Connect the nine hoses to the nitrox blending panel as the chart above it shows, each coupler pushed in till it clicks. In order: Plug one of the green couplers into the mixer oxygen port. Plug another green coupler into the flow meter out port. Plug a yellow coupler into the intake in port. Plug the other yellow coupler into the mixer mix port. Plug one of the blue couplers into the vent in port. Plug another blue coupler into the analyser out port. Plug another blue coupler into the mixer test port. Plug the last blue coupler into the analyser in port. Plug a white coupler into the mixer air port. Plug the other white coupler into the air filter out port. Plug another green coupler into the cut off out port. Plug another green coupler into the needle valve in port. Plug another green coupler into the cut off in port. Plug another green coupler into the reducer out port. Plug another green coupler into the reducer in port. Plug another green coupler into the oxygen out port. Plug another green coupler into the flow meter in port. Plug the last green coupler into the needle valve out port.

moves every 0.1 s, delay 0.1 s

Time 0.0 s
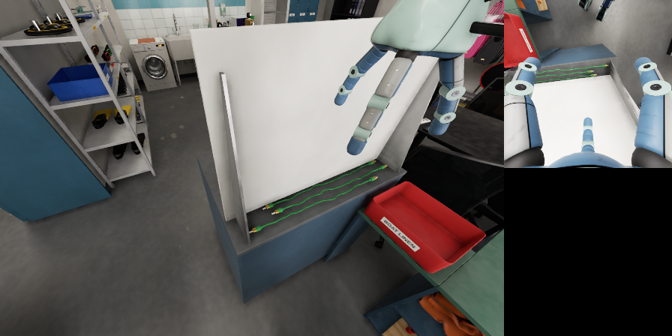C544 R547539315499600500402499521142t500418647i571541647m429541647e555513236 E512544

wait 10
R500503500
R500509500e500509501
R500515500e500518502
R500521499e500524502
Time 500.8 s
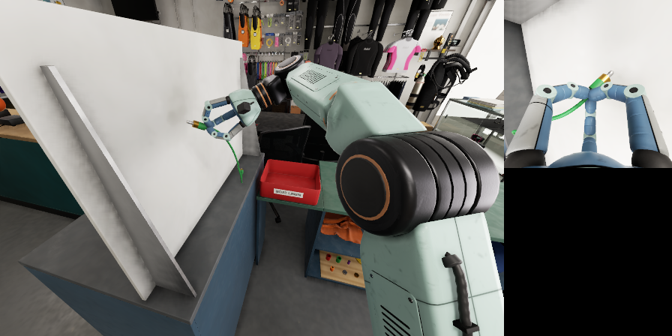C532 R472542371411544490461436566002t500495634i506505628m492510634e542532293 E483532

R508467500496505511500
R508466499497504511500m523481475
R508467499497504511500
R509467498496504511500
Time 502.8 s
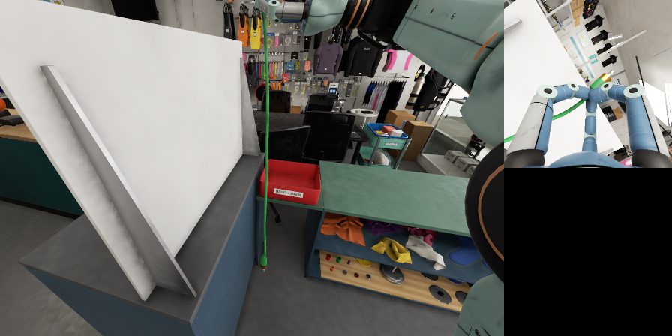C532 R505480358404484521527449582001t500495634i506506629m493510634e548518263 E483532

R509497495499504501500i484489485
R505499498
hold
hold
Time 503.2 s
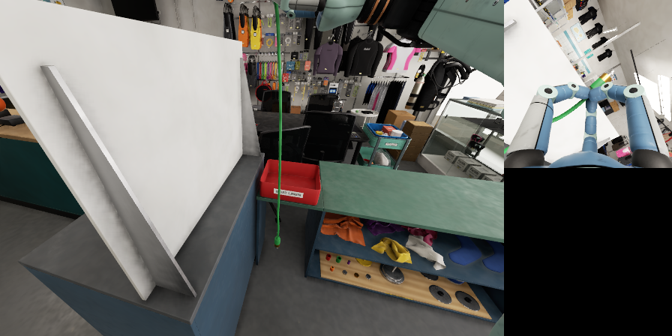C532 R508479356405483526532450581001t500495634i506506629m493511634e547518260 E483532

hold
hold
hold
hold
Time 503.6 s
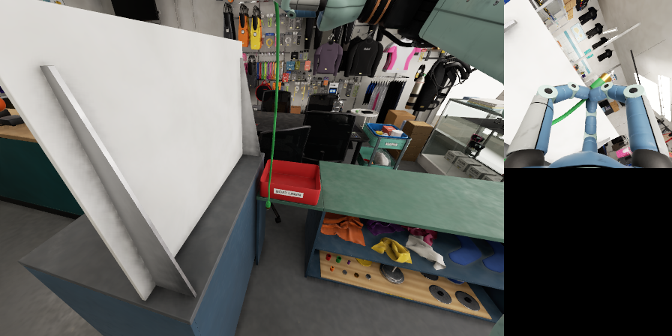C532 R508479356405483526531450581001t500495634i506506629m493511634e547518260 E483532

B499501499
B498503497
B497505495
B495508494
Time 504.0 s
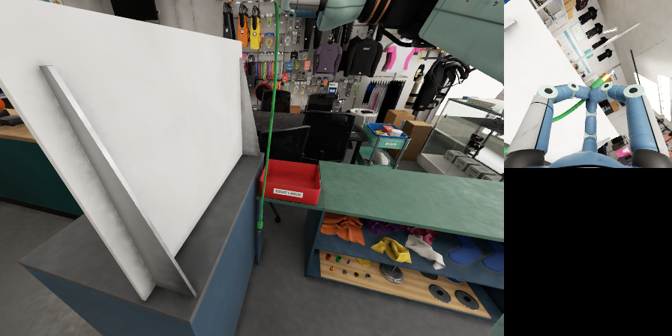C532 R508479356405483526531450581001t500495634i506506629m493511634e547518260 E483532

B494510492
B493511490
B491513488
B490516487
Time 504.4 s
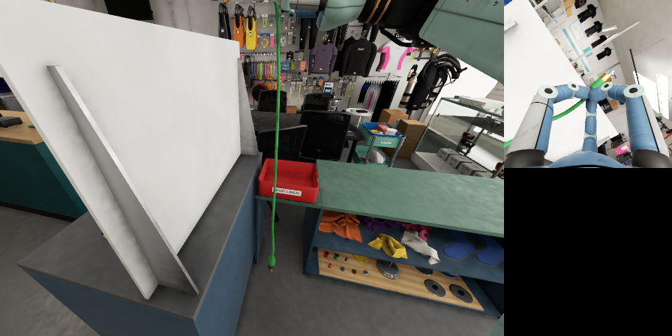C532 R508479356405483526531450581001t500495634i506506629m493511634e546518259 E483532

B489517485
B488519483
B487521482
B486523480
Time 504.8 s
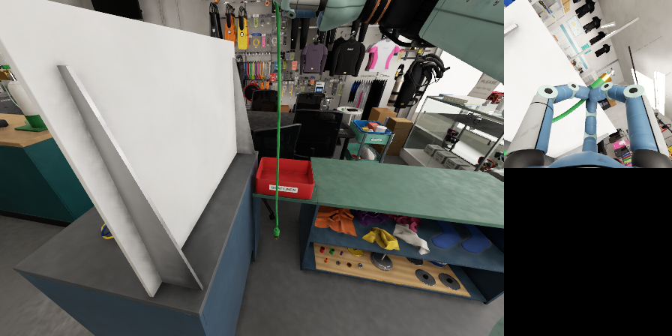C532 R508479356405483526531450581001t500495634i506506629m493511634e547518260 E483532

B484525478
B483526477
B483528476
B482529475
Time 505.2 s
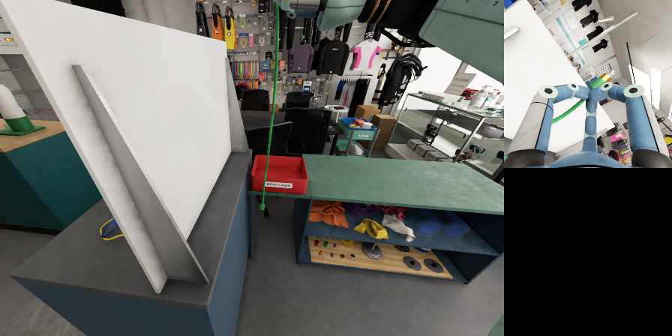C532 R508479356405483526531450581001t500495634i506506629m493511634e547518260 E483532

B481531473
B480533472
B479534471
B478534470
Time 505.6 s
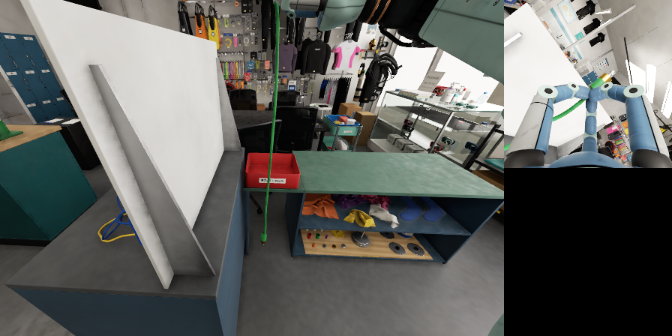C532 R508479356405483526531450581001t500495634i506506629m493511634e546518259 E483532

B478536468
B478537468
B477538467
B476539467
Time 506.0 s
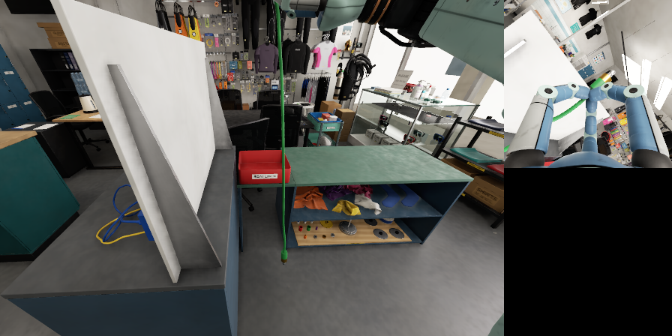C532 R508479356405483526531450581001t500495634i506506629m493511634e547518260 E483532

B476539466
B475540465
B476540465
B475542464
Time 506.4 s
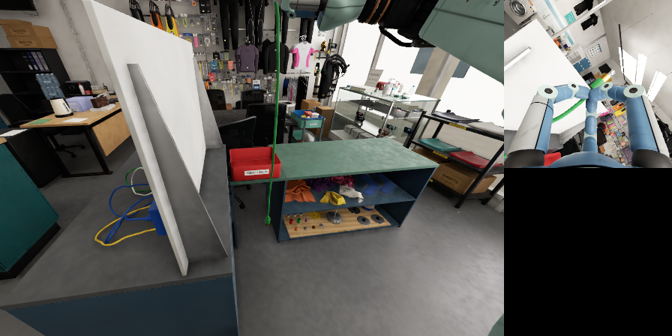C532 R508479356405483526531450581001t500495634i506506629m493511634e547518260 E483532

B475542464
B475541465
B475541464
B474542463
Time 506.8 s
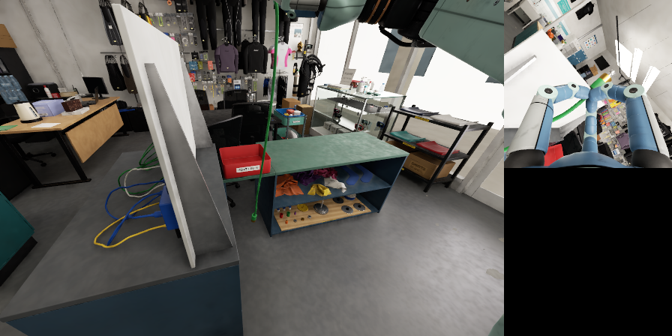C532 R508479356405483526531450581001t500495634i506506629m493511634e547518260 E483532

B475541464
B475541465
B475541465
B475541465
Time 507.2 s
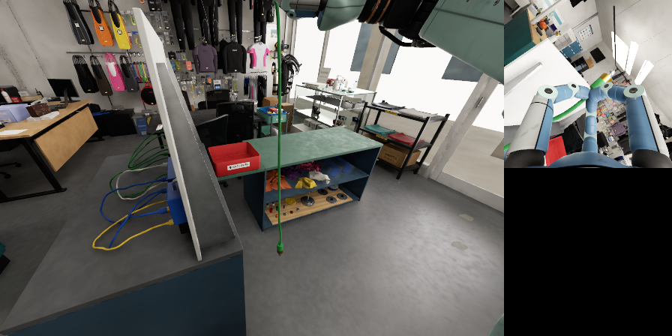C532 R508479356405483526531450581001t500495634i506506629m493511634e547518260 E483532

B475540465
B476539466
B477538467
B478537468
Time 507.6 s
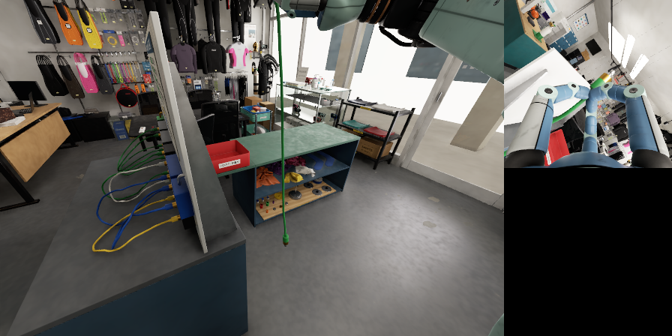C532 R508479356405483526531450581001t500495634i506506629m493511634e546518259 E483532

B477537468
B478536469
B479534470
B480533472
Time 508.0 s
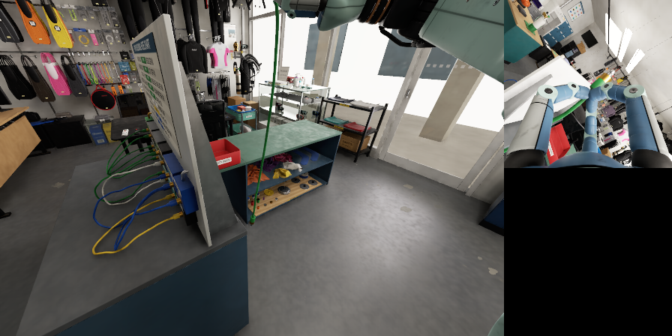C532 R508479356405483526531450581001t500495634i506506629m493511634e546518259 E483532

B480532473
B481531473
B482529474
B483527476
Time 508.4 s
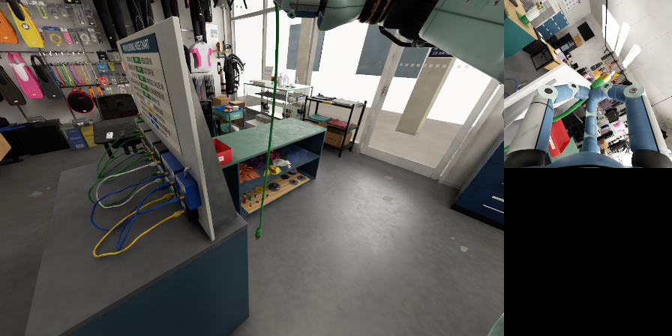C532 R508479356405483526531450581001t500495634i506506629m493511634e546518259 E483532

B484525478
B485523480
B486522481
B487521482
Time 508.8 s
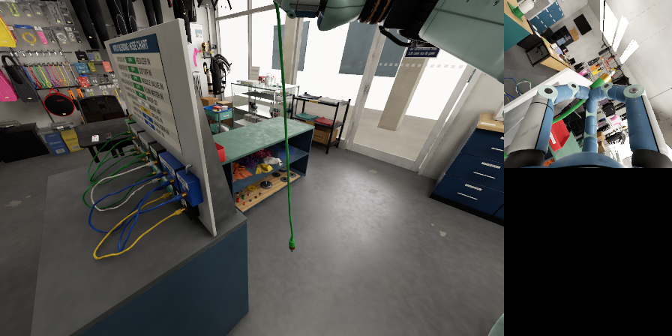C532 R508479356405483526531450581001t500495634i506506629m493511634e547518260 E483532

B488519484
B490516486
B491514487
B492512489
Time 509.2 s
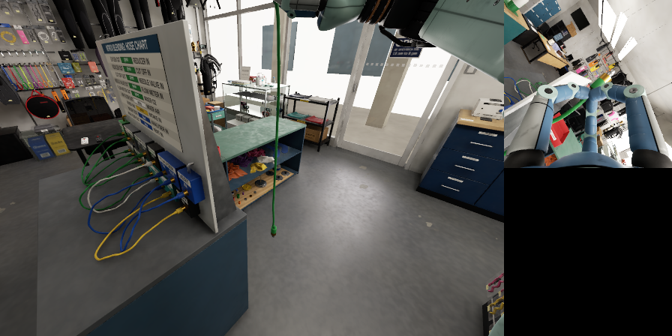C532 R508479356405483526531450581001t500495634i506506629m493511634e547518260 E483532

B493511491
B494509492
R500500500 B496507494
B497504496
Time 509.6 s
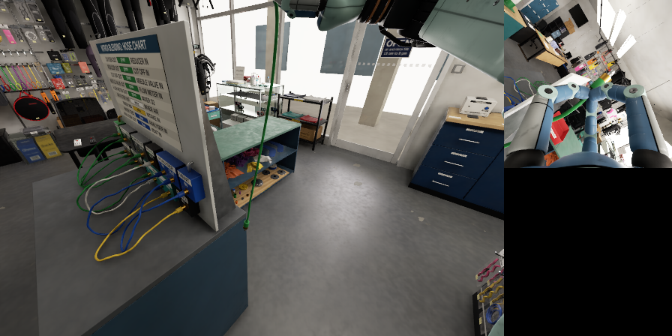C532 R508479356405483526531450581001t500495634i506506629m493511634e547518260 E483532

hold
B499501499
B499502498
B498504496
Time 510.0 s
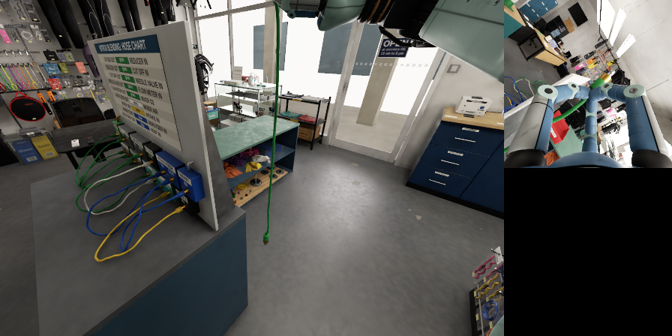C532 R508479356405483526531450581001t500495634i506506629m493511634e547518260 E483532

B496507494
B494509493
B493511491
B491513489
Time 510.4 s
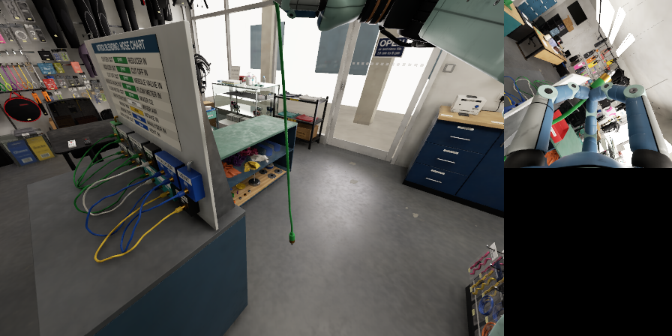C532 R508479356405483526531450581001t500495634i506506629m493511634e547518260 E483532

B490515486
B489516485
B488518483
B486521481
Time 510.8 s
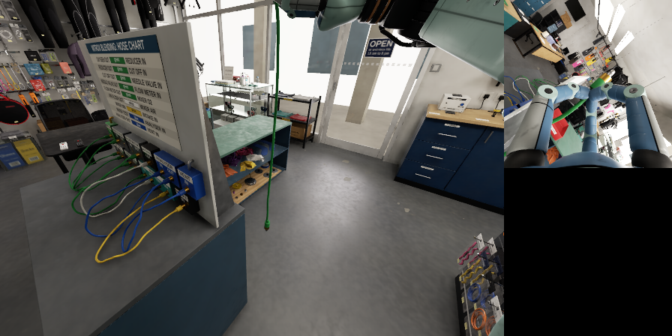C532 R508479356405483526531450581001t500495634i506506629m493511634e547518260 E483532

B485523479
B484524478
B484526477
B483527476
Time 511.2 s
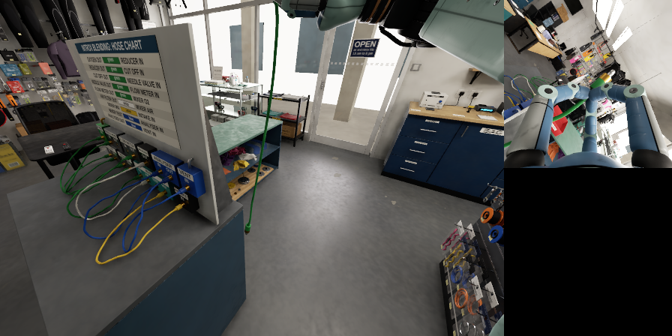C532 R508479356405483526531450581001t500495634i506506629m493511634e547518260 E483532

B481529474
B480531472
B479532471
B478534470
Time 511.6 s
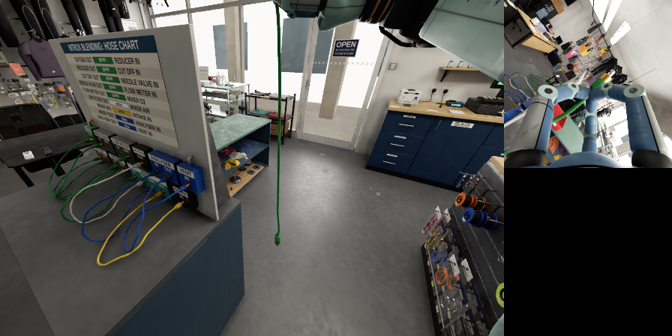C532 R508479356405483526531450581001t500495634i506506629m493511634e547518260 E483532

B478535468
B477536467
B476537466
B476538466
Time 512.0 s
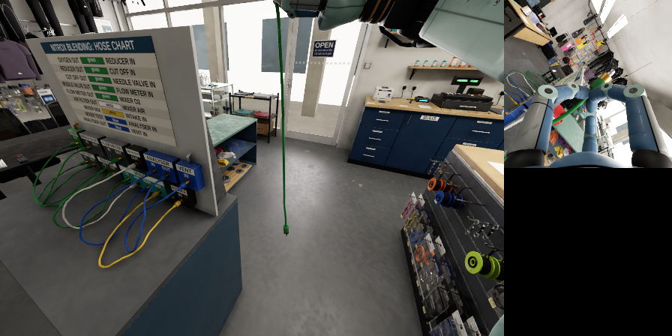C532 R508479356405483526531450581001t500495634i506506629m493511634e547518260 E483532

B476539466
B475539465
B474540464
B474541463
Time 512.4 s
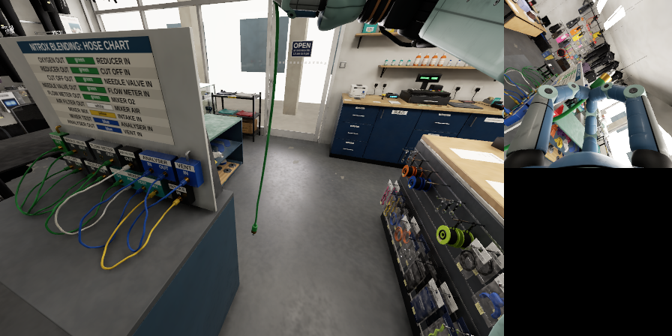C532 R508479356405483526531450581001t500495634i506506629m493511634e547518260 E483532

B474541464
B474541463
B474542462
B474541463
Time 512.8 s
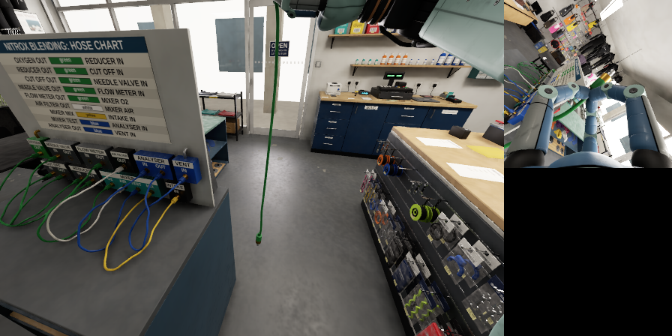C532 R508479356405483526531450581001t500495634i506506629m493511634e545518258 E483532

B474542463
B474541463
Rm523480473 B474541463
B474540464
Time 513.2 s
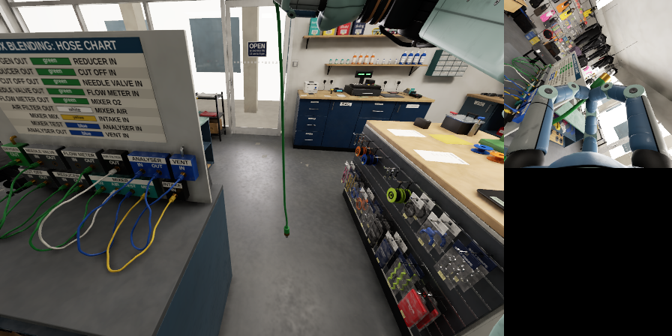C532 R508479356405483526531450581001t500495634i506506629m493511634e545518258 E483532

B475540464
B475540464
B475539465
B476537467
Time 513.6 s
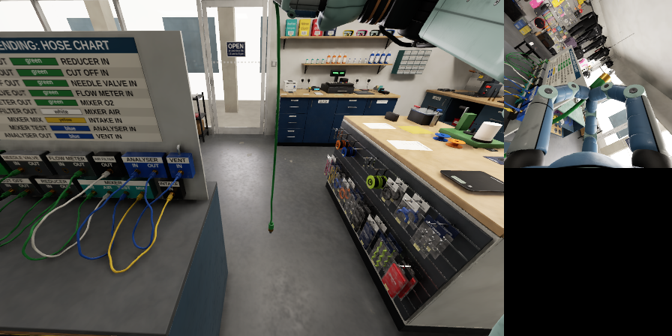C532 R508479356405483526531450581001t500495634i506506629m493511634e547518260 E483532

B477537467
B477536468
B478535469
B479533470
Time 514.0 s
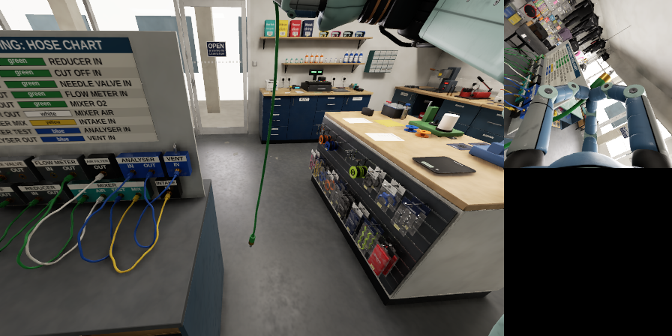C532 R508479356405483526531450581001t500495634i506506629m493511634e546518259 E483532

B479532471
B480530473
B481529474
B483527475
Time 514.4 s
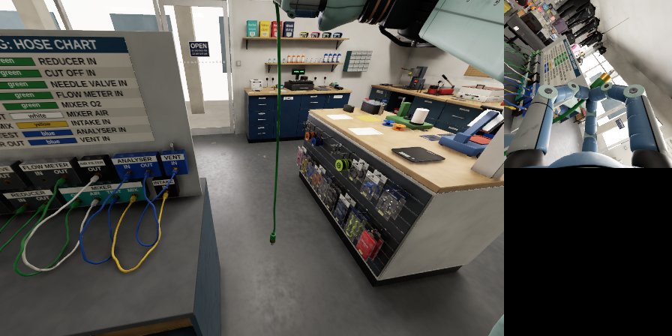C532 R508479356405483526531450581001t500495634i506506629m493511634e547518260 E483532

B484525477
B485524479
B486522480
B486520481
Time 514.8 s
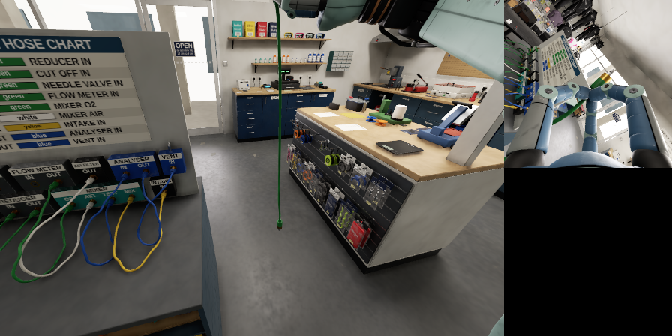C532 R508479356405483526531450581001t500495634i506506629m493511635e547518260 E483532

B488518483
B489516486
B491514487
B492512489
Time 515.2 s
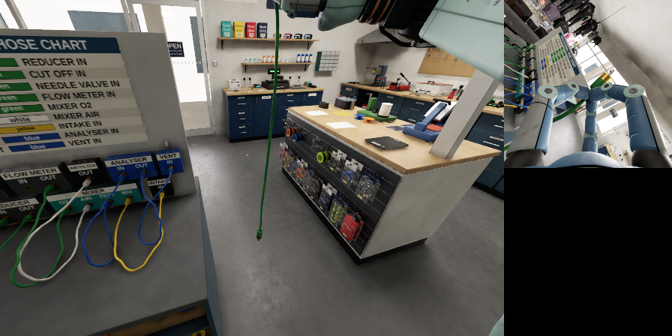C532 R508479356405483526531450581001t500495634i506506629m493511635e547518259 E483532

B493510491
B495508493
B496506495
B498503497
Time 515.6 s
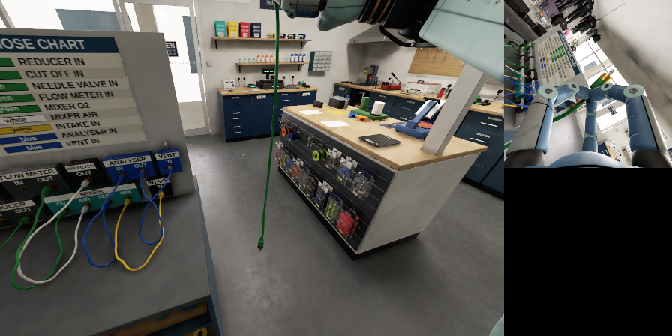C532 R508479356405483526531450581001t500495634i506506629m493511635e547518260 E483532

hold
hold
hold
hold
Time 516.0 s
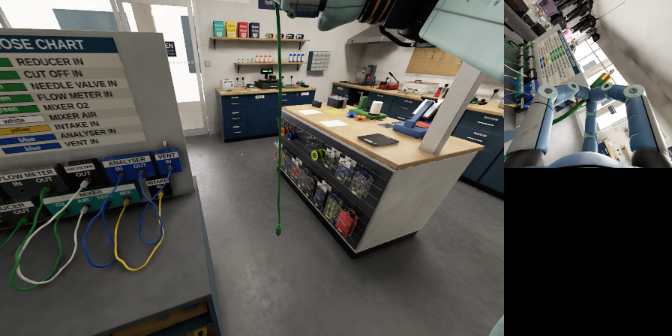C532 R508479356405483526531450581001t500495634i506506629m493511635e547518260 E483532

hold
hold
hold
hold
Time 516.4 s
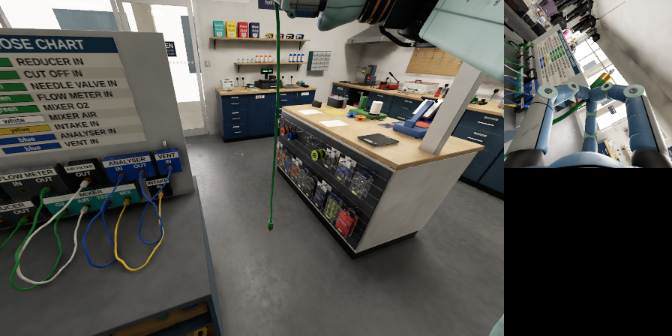C532 R508479356405483526531450581001t500495634i506506629m493511635e547518260 E483532

hold
hold
B500502500
B500504500
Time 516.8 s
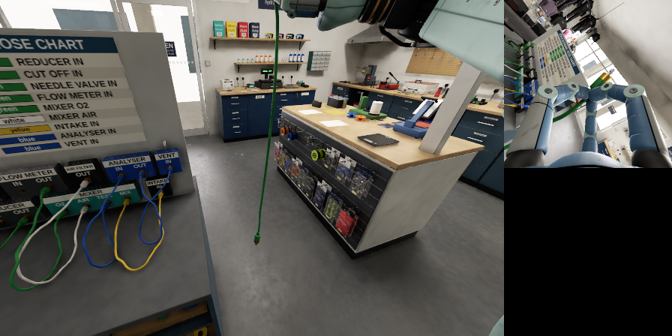C532 R508479356405483526531450581001t500495634i506506629m493511635e547518260 E483532

B500506500
B500507500
B500509500
B501511500
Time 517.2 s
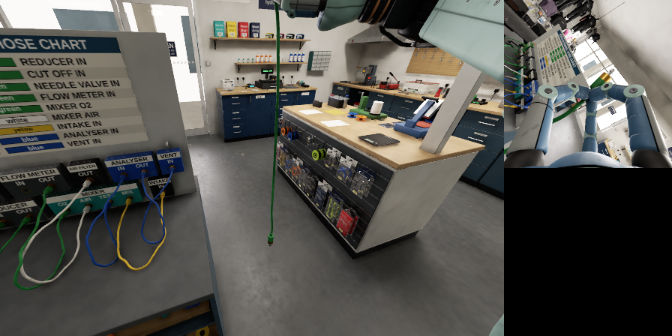C532 R508479356405483526531450581001t500495634i506506629m493511635e547518260 E483532

B501513501
B500514501
B500515500
B500517500
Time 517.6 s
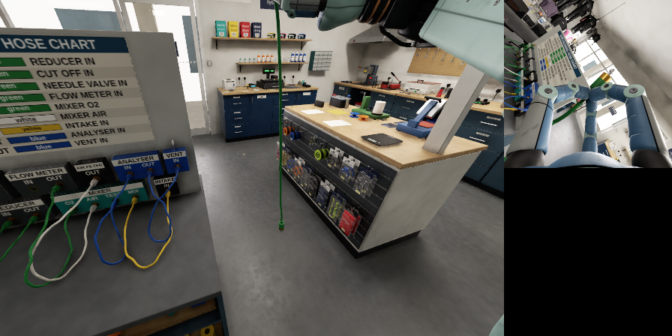C532 R508479356405483526531450581001t500495634i506506629m493511635e546518260 E483532

B500519500
B501520500
B501522501
B500523501
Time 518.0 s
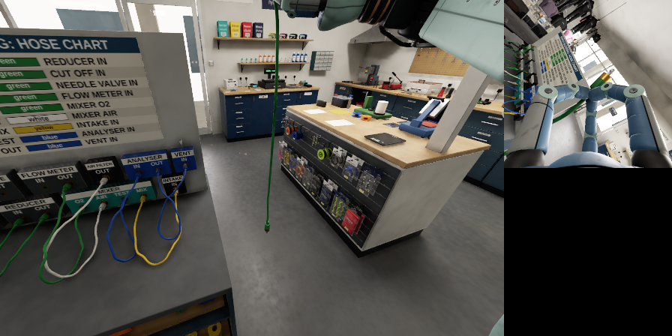C532 R508479356405483526531450581001t500495634i506506629m493511635e547518260 E483532

B500525500
B501526500
B501527501
B501529501
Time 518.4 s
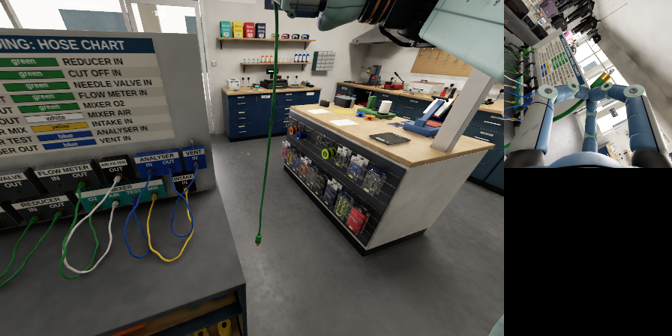C532 R508479356405483526531450581001t500495634i506506629m493511635e545518260 E483532

B500530501
B500531500
B501532500
B501533501
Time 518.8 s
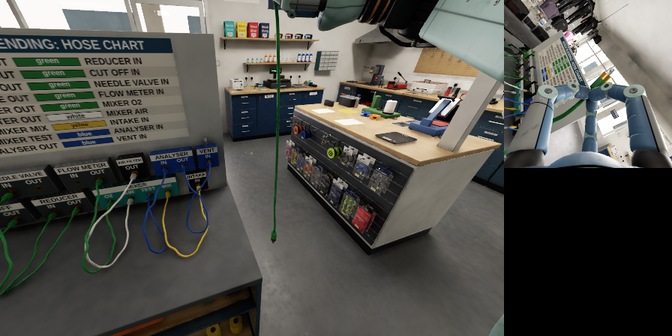C532 R508479356405483526531450581001t500495634i506506629m493511635e547518260 E483532

B501535501
B501535501
B501536501
B500537501
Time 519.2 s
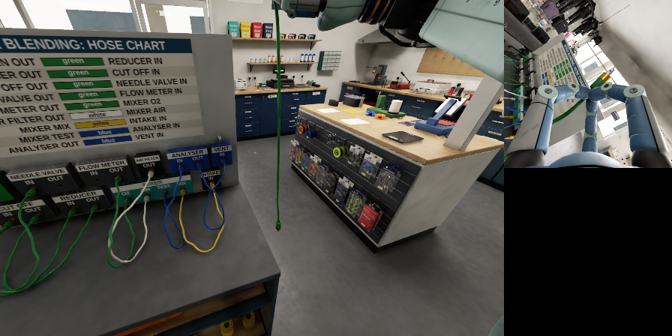C532 R508479356405483526531450581001t500495634i506506629m493511635e545518259 E483532

B500538500
B501538500
B501539501
B501540501
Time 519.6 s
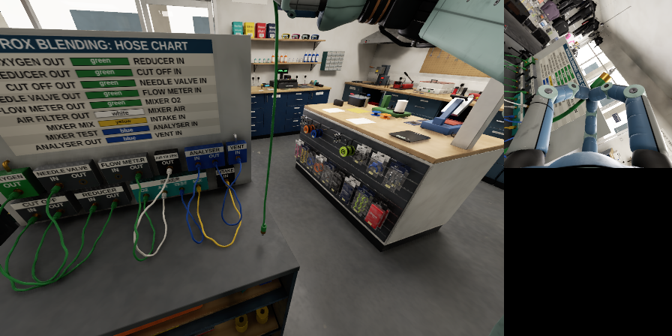C532 R508479356405483526531450581001t500495634i506506629m493511635e547518260 E483532

B501540501
B501540501
B501541501
B501541500
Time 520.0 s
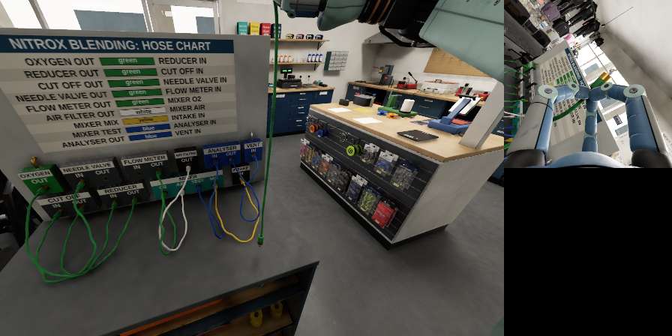C532 R508479356405483526531450581001t500495634i506506629m493511635e544518259 E483532

B501541500
B501542501
B501541501
B501541501
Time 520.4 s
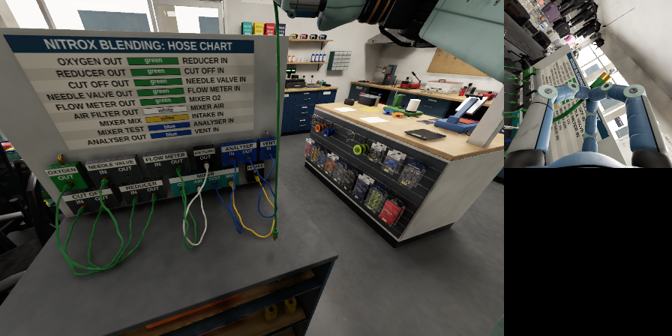C532 R508479356405483526531450581001t500495634i506506629m493511635e545518259 E483532

B500541501
B500541501
B501541501
B501541501
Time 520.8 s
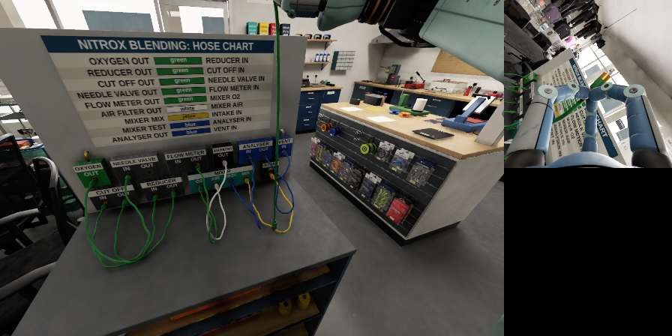C532 R508479356405483526531450581001t500495634i506506629m493511635e544518259 E483532

B501539501
B501539500
B501539500
B501539501
